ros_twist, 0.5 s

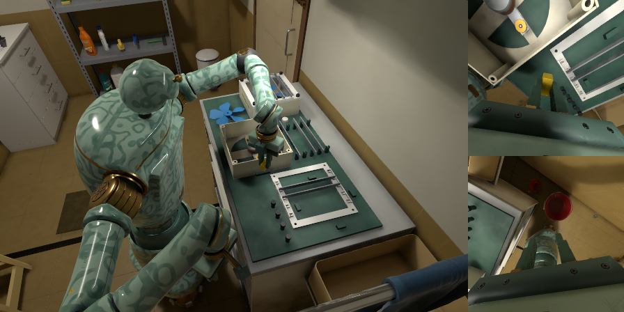R 390 -340 995, 0 0 -100, -41 -91 0, 38. L 481 52 954, 1 -7 -100, 90 -44 4, 17. Base. Camera 488 -575 1659, -12 67 -73, 99 14 -4

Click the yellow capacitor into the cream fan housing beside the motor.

right_twist: {linear: {x: 0.000, y: 0.000, z: 0.000}, angular: {x: 0.00, y: 0.00, z: 0.00}}
right_gripper: {position: 0.038}
left_twist: {linear: {x: 0.013, y: 0.276, z: -0.034}, angular: {x: -0.09, y: 0.03, z: 1.06}}
left_gripper: {position: 0.000}
cmd_vel: {linear: {x: 0.000, y: 0.000}, angular: {z: 0.000}}
